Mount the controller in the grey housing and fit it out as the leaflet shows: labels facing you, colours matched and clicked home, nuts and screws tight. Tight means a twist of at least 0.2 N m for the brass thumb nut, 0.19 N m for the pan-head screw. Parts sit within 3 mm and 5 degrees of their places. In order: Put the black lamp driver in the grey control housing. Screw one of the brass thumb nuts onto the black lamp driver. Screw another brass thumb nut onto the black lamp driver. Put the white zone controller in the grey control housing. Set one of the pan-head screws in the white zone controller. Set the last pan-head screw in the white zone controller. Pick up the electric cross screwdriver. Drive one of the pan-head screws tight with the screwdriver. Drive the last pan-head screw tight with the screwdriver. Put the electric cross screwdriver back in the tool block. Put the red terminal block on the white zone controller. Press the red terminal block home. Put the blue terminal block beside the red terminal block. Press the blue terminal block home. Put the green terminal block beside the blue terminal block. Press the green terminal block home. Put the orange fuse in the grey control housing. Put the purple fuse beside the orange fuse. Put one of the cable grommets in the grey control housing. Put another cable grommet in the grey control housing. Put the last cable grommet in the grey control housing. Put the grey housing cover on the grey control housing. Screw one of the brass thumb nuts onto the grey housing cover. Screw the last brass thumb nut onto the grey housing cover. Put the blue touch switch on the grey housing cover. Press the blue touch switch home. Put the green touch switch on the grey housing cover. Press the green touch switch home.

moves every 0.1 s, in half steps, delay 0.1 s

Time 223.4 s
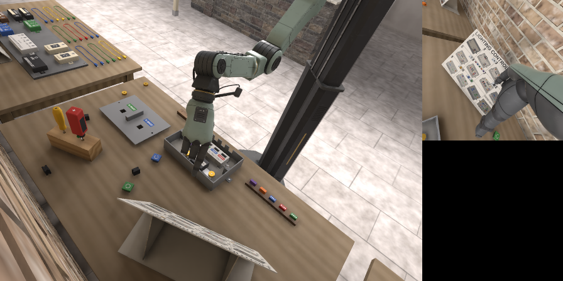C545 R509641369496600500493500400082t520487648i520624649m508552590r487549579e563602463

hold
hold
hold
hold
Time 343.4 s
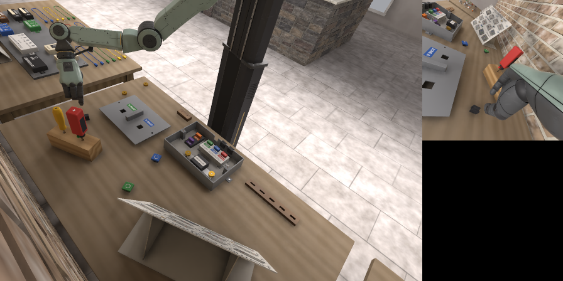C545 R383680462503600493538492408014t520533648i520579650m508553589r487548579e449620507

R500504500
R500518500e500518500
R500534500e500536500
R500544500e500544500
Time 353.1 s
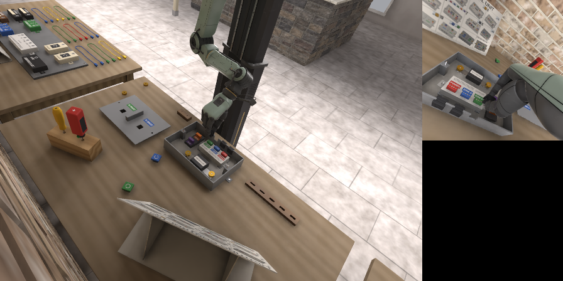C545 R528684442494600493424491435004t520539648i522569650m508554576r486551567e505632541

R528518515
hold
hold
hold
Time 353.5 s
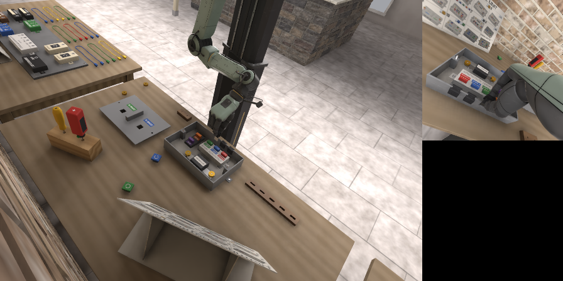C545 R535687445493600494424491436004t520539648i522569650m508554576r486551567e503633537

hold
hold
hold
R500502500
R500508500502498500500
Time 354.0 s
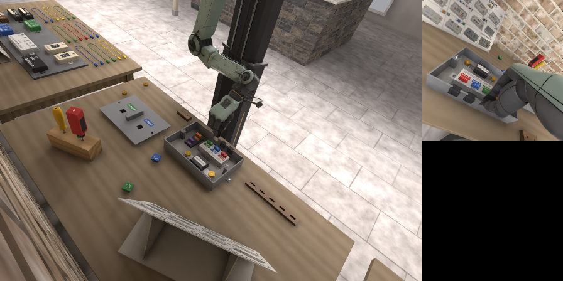C545 R535688445494600495424492436004t520539648i522569650m508554576r486551567e504633537

R500510500
R502510500
R502512500
R500512500
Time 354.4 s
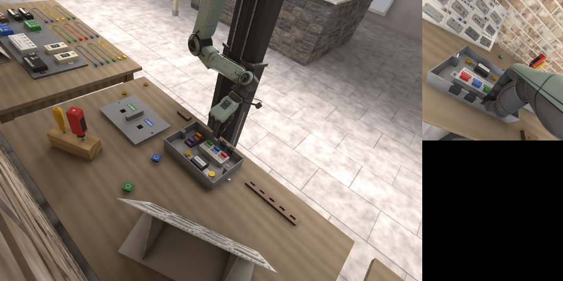C545 R535689445494600496424493435003t520539648i522569650m508554576r486551567e504633537

R500510500
R500510500
R500512500
R500512500
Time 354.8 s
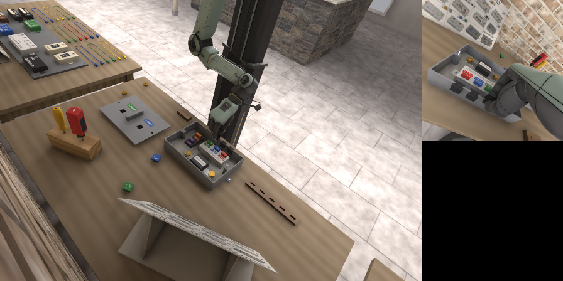C545 R535692445494600496424493435003t520539648i522569650m508554576r486551567e504633537

R500510500
R500510500
R500510500
R500512500
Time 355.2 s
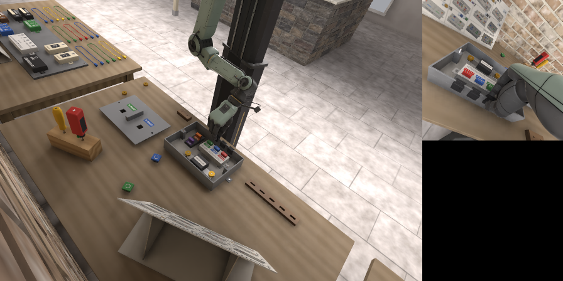C545 R535695445494600496424493435003t520539648i522569650m508554576r486551567e504633537

R500512500
hold
R500500500
hold
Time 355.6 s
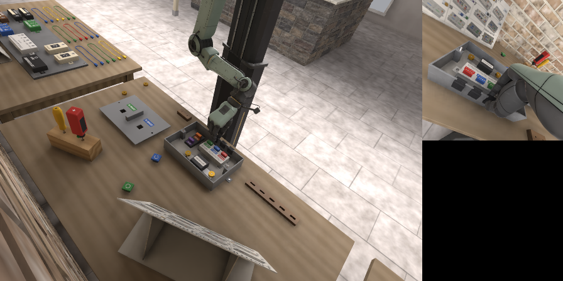C545 R535696445494600495424492435003t520539648i522569650m508554576r486551567e504633537

hold
hold
hold
hold
Rt501512497i502488496
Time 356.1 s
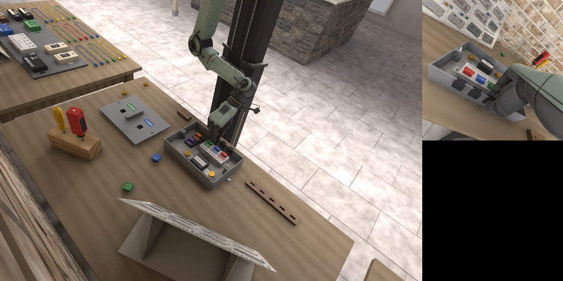C545 R535696445494600496424493435003t520539648i522569650m508554576r486551567e504633537

R500500500t499500500i500499500
Rt500499500i500501500
hold
Rt501500500i500501500
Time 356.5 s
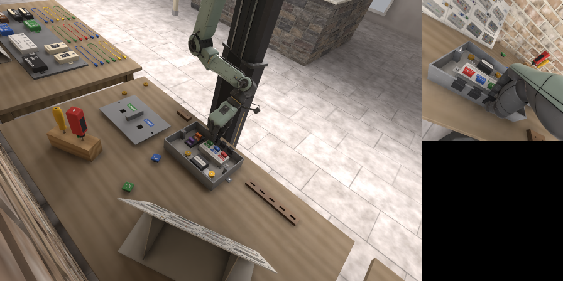C545 R535696445494600496424493435006t520537649i521571651m508554576r486551567e504633537

Rt501499500
Rt500495499i499505499m500500501r500500501
Rt500492500i499510499m500501504r500498506
Rt500494500i499509499m500498508r500499506
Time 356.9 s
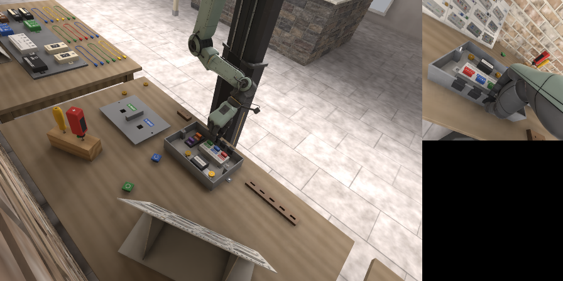C545 R535696445494600496424493435010t520534648i521573650m509554577r486551568e504633537

Rt499499500i499504500m500496507r500499506
Rt500502500m499498507r500499506
Rt500503500m499500506r500499505
Ri500499500r500499504
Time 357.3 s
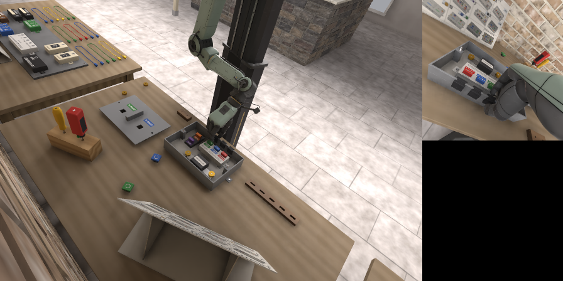C545 R535696445494600496424493435015t520532648i520580650m508551586r487549577e504633537

hold
R497482496500496500500
R494454489502492500500r500500501
R485446477502484502500
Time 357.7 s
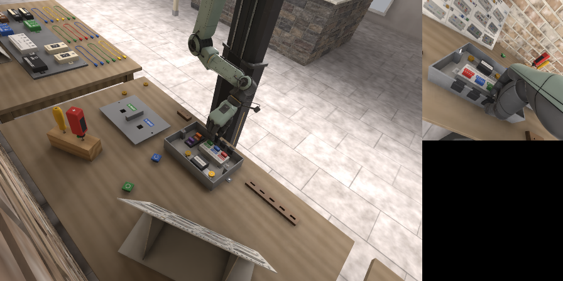C545 R534693444494600496426493433014t520533648i520580650m508552589r487549579e504633538

R478458462502472502500
R472472453502466500500
R471482449502464500500
R471490449500464502500
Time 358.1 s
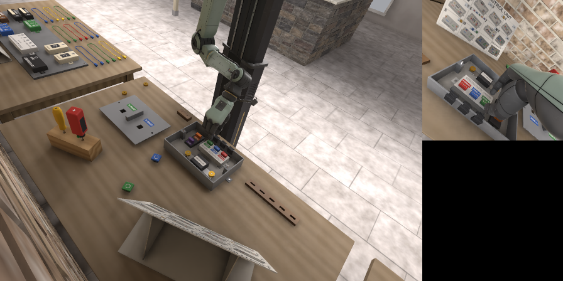C545 R529684436495600497442495419014t520533648i520579650m508552589r487549580e507633541

R471494449500464502500
R471496449500464500500m500500501
R471498449500466500500
R469500449500466500500
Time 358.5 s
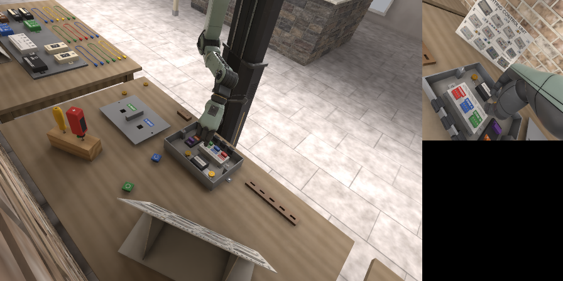C545 R523683424496600498467497406014t520533648i520579650m508552589r487549580e514633541

R471500449500464500500
R471500449500464500500
R469500449500464500500
R468500454502464500500
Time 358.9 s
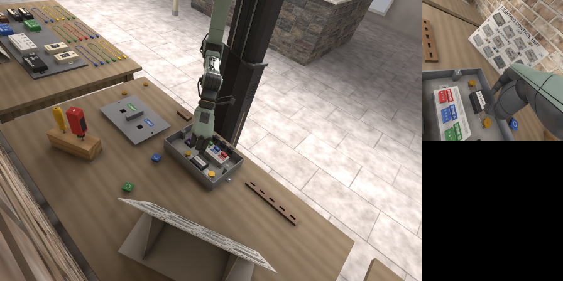C545 R516683413497600498494497400014t520533648i520579650m508552590r487549580e520635532

R465500458502466500500
R462500465500466500500
R459500472500464502500
R455498479502464502500
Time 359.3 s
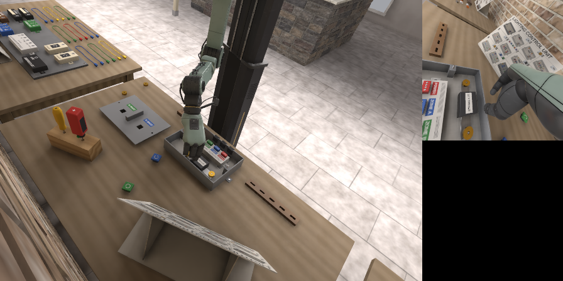C545 R508683404497600498521499402014t520533648i520579650m508552590r487549580e519636519

R450498484502464500500
R447500491502464500500
R444500497502464500500
R443500502502466500500
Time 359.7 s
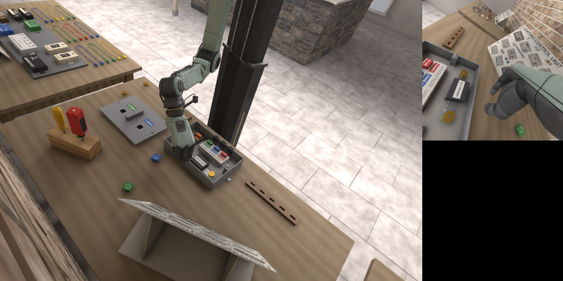C545 R497683402498600498548500412014t520533648i520579650m508552590r487549580e514635507

R442500504502466500500
R442498504502464500500
R442498504502464500500
R440500505502464500500
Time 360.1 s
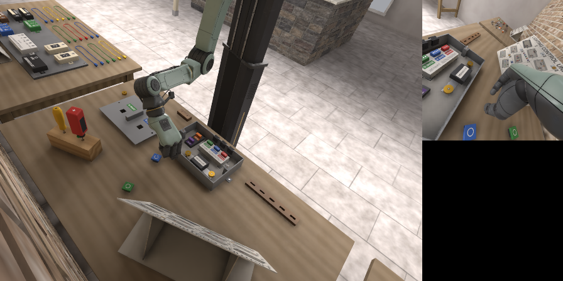C545 R484683403499600498570500429014t520533648i520579650m508552590r487549580e506633496

R441502502502466500500
R441502502504466501500
R442504504502464502500
R442506504502464500500
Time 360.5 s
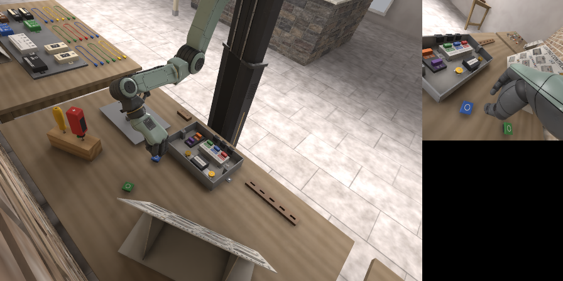C545 R470683404499600499587500450014t520533648i520579650m508552590r487549580e495627485

R444508504502466500500
R451512502502472500500
R464520504502478500500
R478518503500486502500
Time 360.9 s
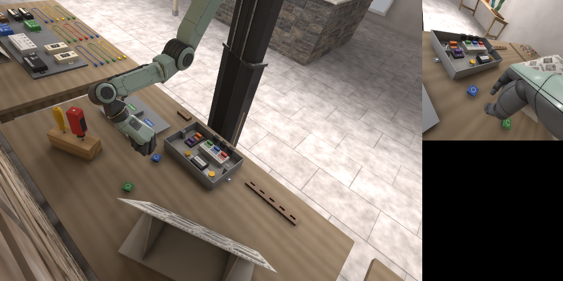C545 R459686405501600500596499473014t520533648i520579650m508552590r487549580e483619475

R492506500500494502500
R498500500
hold
R500500500
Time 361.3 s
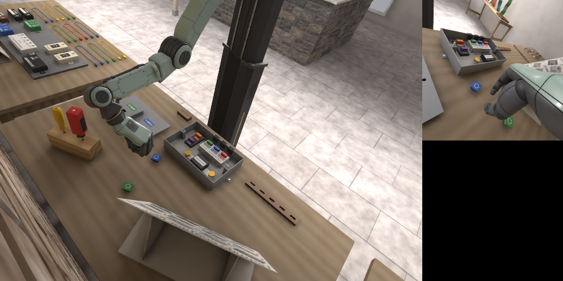C545 R457688405500600500597500477014t520533648i520579650m508552590r487549580e480615472

Rt500499501i500502501
Rt499489502i500512502m499502511
Rt499473502i501527502m498517540
Rt500465500i509537499m499551556
Rt501466497i506530497m499567545
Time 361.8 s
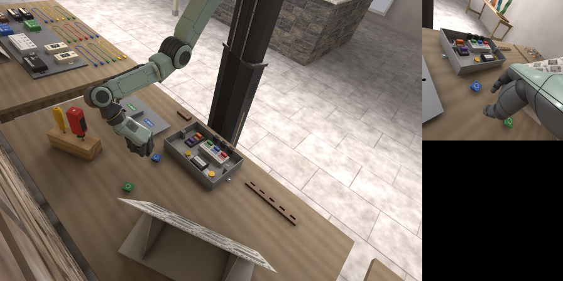C545 R457688405500600500597500477032t519522651i521593652m507554605r487549580e480616472

Rt501478497i507519497m502549520
Ri504508499m502525502
Rt500496499m502512500
Ri502501500
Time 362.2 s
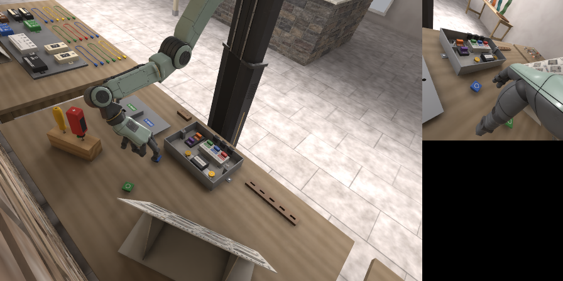C545 R457688405500600500597500477114t520488648i529625649m507617650r487549580e480616472

hold
B497500496
B490500484
B481501469
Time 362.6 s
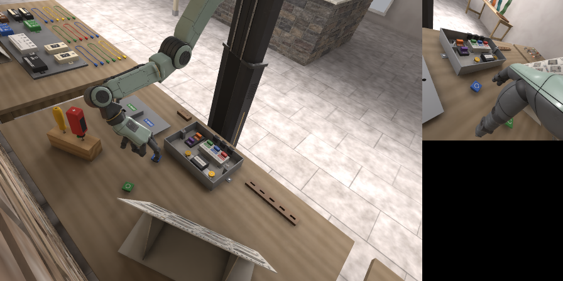C545 R457688405500600500597500477115t520487647i531626649m508626650r487549580e480616472

R501496506 B474501457
B471501454
B473501456
B479501465
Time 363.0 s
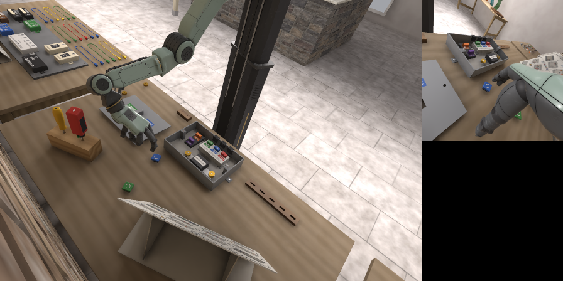C545 R452688421500600500594500466115t520487647i531626649m508626650r487549580e483616484

B488500480
R497504495 B495500492
B495500488
R500502498 B491500475
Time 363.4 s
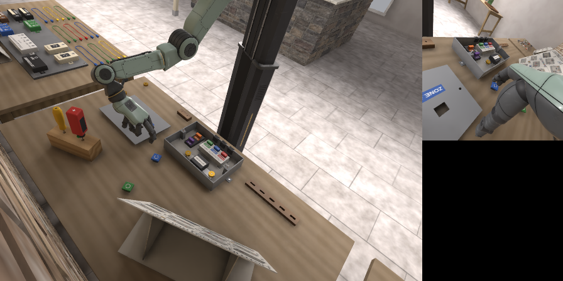C545 R450688430500600500591500459115t520487647i531626649m508626650r487549580e485616491

R503498504 B486501462
B483501453
R501496504 B481501447
R498500500 B480501444
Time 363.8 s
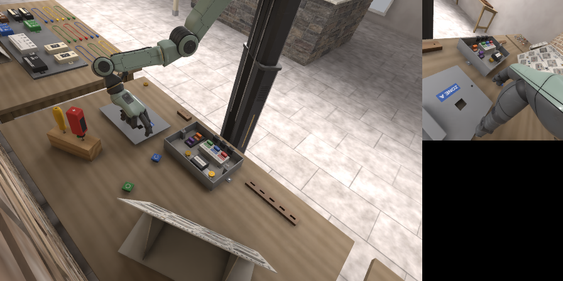C545 R444688443500600500586500449115t520487647i531626649m508626650r487549580e486616500

B480501445
B482501451
B485501460
B489501471
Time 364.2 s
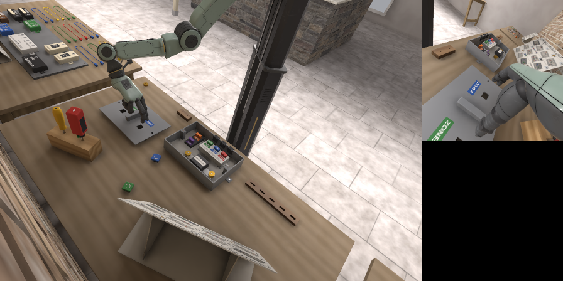C545 R438688465500600500577500436115t520487647i531626649m508626650r487549580e489615514

R500500498 B494500483
R499502496
hold
hold
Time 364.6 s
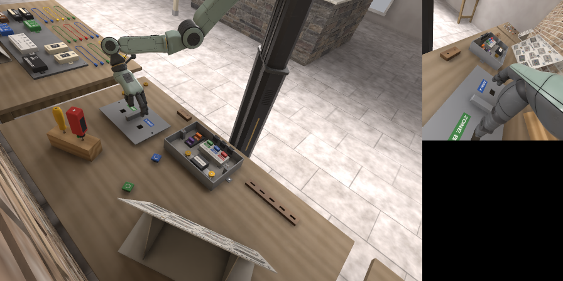C545 R438688473500600500573500431115t520487647i531626649m508626650r487549580e491616519

hold
hold
hold
hold
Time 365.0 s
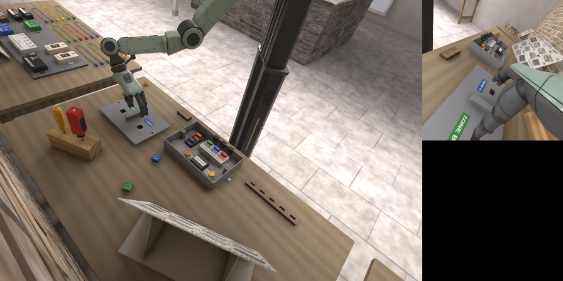C545 R438688472500600500573500431115t520487647i531626649m508626650r487549580e491616519

hold
hold
hold
hold
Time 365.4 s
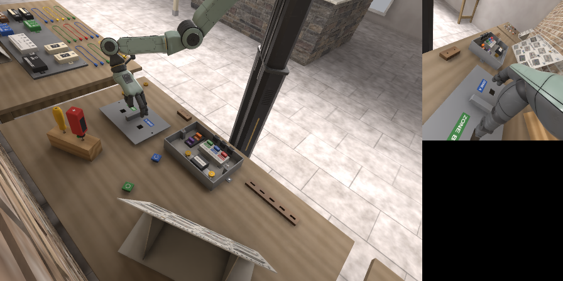C545 R437688472500600500573500431115t520487647i531626649m508626650r487549580e491616519

hold
hold
hold
hold
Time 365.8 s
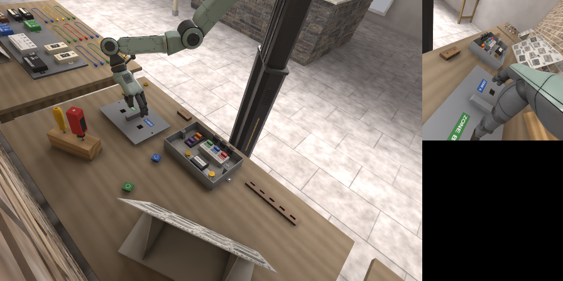C545 R437688472500600500573500431115t520487647i531626649m508626650r487549580e491616519

hold
R498500500t500506501i500496501m500499500
R496500501t500509501i500493501m500495500
Rt500512501i500490501m500492500
Rt500511500i500490500m500490500
R500498500t500511500i500490500m500489500
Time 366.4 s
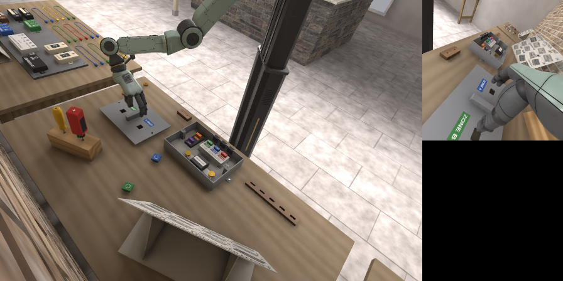C545 R437688472500600500573500431104t520496649i531618650m508621650r487549580e490615519

Rt500511500i500490500m500489500
Rt500511500i500490500m500489500
Rt500511500i500490500m500489500
Rt500511500i500490500m500489500
